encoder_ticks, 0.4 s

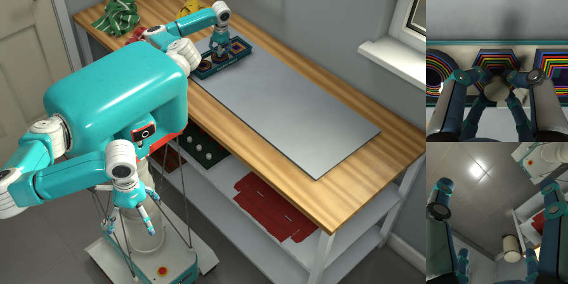R joints 108 66 -71 96 -64 105 148, 431 -241 387, 0 0 -100, 0 100 0, 126, tips 0 -73 123, 72 0 123, 0 72 123, -72 0 123. L joints -62 20 75 102 -116 100 62, -201 645 65, -5 1 -100, -67 74 4, 20, tips 0 17 121, 17 0 121, 0 -17 121, -16 0 121. Torso joints 417. Base. Camera 1107 -562 1459, -50 44 -75, 67 74 -2
3278,2803,1246,3145,1323,3246,3731,126,0,-73,123,72,0,123,0,72,123,-72,0,123,1342,2275,2902,3208,733,3187,2755,20,0,17,121,17,0,121,0,-17,121,-16,0,121,417,0,0,2048

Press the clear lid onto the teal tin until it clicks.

3278,2803,1246,3145,1323,3246,3731,126,0,-73,123,72,0,123,0,72,123,-72,0,123,1349,2268,2908,3188,752,3177,2734,6,0,3,113,-3,2,109,0,2,111,3,2,109,417,0,0,2048
